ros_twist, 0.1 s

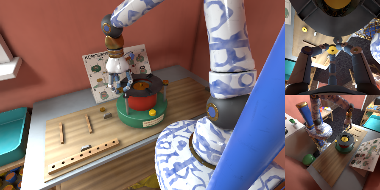R 431 177 1011, 1 1 -100, -100 5 -1, 22, tips 0 -18 146, 16 9 146, -17 10 146. Base. Camera -107 336 1366, 73 -36 -58, -46 -89 -3

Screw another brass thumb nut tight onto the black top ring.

twist: {linear: {x: -0.027, y: -0.048, z: 0.031}, angular: {x: 0.03, y: 0.01, z: 0.47}}
gripper: {position: 0.007}
thumb: {thumb_x: 0.000, thumb_y: 0.000, thumb_z: 0.000}
index: {index_x: -0.006, index_y: 0.010, index_z: -0.003}
middle: {middle_x: 0.000, middle_y: 0.000, middle_z: 0.000}
cmd_vel: {linear: {x: 0.000, y: 0.000}, angular: {z: 0.00}}
